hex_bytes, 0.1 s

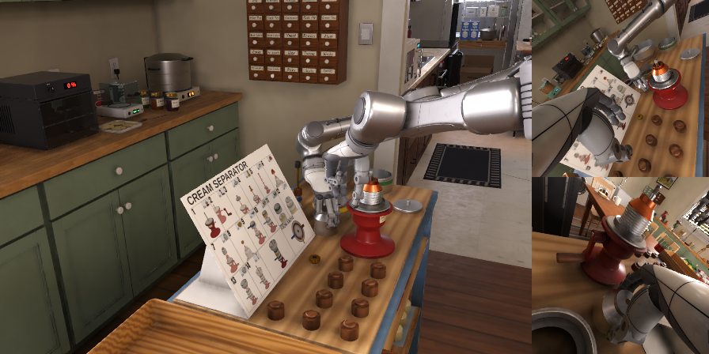R 162 622 1288, 0 100 1, 26 1 -97, 63, tips 12 11 134, 26 91 135, 7 90 135, -11 43 67. L 167 413 963, 0 100 0, 42 0 -91, 46, tips 13 -19 133, 26 -82 135, 7 -81 135, -11 -43 71. Base. Camera 679, -1 35 93, 100 2 0

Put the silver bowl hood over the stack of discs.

8058007A880080080087B7F97B981A80782B80D80182480D8008077E98008008008008008008E0800800800800800800800800800800800800800800800
